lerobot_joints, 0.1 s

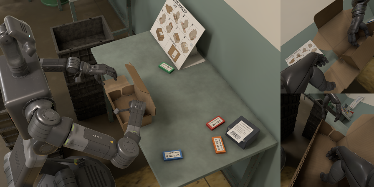R joints 56 29 -85 86 73 -41 -23, 437 -17 17, 2 -1 -100, 26 97 0, 54, tips 15 14 124, 21 85 125, 5 82 125, -12 83 122, -27 86 109. L joints -18 41 -10 121 22 -28 14, 392 231 74, 42 -16 -89, -84 31 -45, 67, tips 15 -6 125, 21 -88 126, 4 -88 126, -13 -89 122, -28 -90 109. Torso joints 375. Base. Camera 72 -1005 1415, 25 60 -76, 91 -41 -3
{"right_j1.pos": 55.8, "right_j2.pos": 28.8, "right_j3.pos": -84.5, "right_j4.pos": 86.0, "right_j5.pos": 73.5, "right_j6.pos": -41.5, "right_j7.pos": -23.1, "right_grip.pos": 57, "right_thumb_x.pos": 15.3, "right_thumb_y.pos": 13.9, "right_thumb_z.pos": 123.9, "right_index_x.pos": 21.3, "right_index_y.pos": 84.8, "right_index_z.pos": 124.8, "right_middle_x.pos": 4.5, "right_middle_y.pos": 81.8, "right_middle_z.pos": 124.8, "right_ring_x.pos": -12.1, "right_ring_y.pos": 83.2, "right_ring_z.pos": 122.0, "right_little_x.pos": -27.4, "right_little_y.pos": 85.8, "right_little_z.pos": 109.4, "left_j1.pos": -17.5, "left_j2.pos": 41.0, "left_j3.pos": -10.2, "left_j4.pos": 120.7, "left_j5.pos": 22.2, "left_j6.pos": -27.7, "left_j7.pos": 13.6, "left_grip.pos": 69, "left_thumb_x.pos": 14.7, "left_thumb_y.pos": -6.0, "left_thumb_z.pos": 124.6, "left_index_x.pos": 21.3, "left_index_y.pos": -87.7, "left_index_z.pos": 125.6, "left_middle_x.pos": 3.7, "left_middle_y.pos": -87.6, "left_middle_z.pos": 125.6, "left_ring_x.pos": -12.8, "left_ring_y.pos": -88.7, "left_ring_z.pos": 121.7, "left_little_x.pos": -27.6, "left_little_y.pos": -90.4, "left_little_z.pos": 108.7, "t1.pos": 374.6, "forward.pos": 0.0, "left.pos": 0.0, "turn_left.pos": 0.0}

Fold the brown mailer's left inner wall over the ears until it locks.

{"right_j1.pos": 55.2, "right_j2.pos": 28.9, "right_j3.pos": -84.9, "right_j4.pos": 85.5, "right_j5.pos": 73.1, "right_j6.pos": -41.2, "right_j7.pos": -23.3, "right_grip.pos": 58, "right_thumb_x.pos": 15.4, "right_thumb_y.pos": 11.9, "right_thumb_z.pos": 124.7, "right_index_x.pos": 21.3, "right_index_y.pos": 83.3, "right_index_z.pos": 125.0, "right_middle_x.pos": 4.4, "right_middle_y.pos": 81.4, "right_middle_z.pos": 124.9, "right_ring_x.pos": -12.1, "right_ring_y.pos": 82.7, "right_ring_z.pos": 121.9, "right_little_x.pos": -27.3, "right_little_y.pos": 84.9, "right_little_z.pos": 109.3, "left_j1.pos": -23.4, "left_j2.pos": 48.5, "left_j3.pos": -14.4, "left_j4.pos": 111.8, "left_j5.pos": 26.6, "left_j6.pos": 3.0, "left_j7.pos": 10.0, "left_grip.pos": 72, "left_thumb_x.pos": 14.8, "left_thumb_y.pos": -4.2, "left_thumb_z.pos": 124.5, "left_index_x.pos": 21.2, "left_index_y.pos": -89.1, "left_index_z.pos": 125.6, "left_middle_x.pos": 3.7, "left_middle_y.pos": -88.8, "left_middle_z.pos": 125.6, "left_ring_x.pos": -12.8, "left_ring_y.pos": -90.1, "left_ring_z.pos": 121.7, "left_little_x.pos": -27.4, "left_little_y.pos": -90.9, "left_little_z.pos": 109.0, "t1.pos": 374.3, "forward.pos": 0.0, "left.pos": 0.0, "turn_left.pos": 0.0}
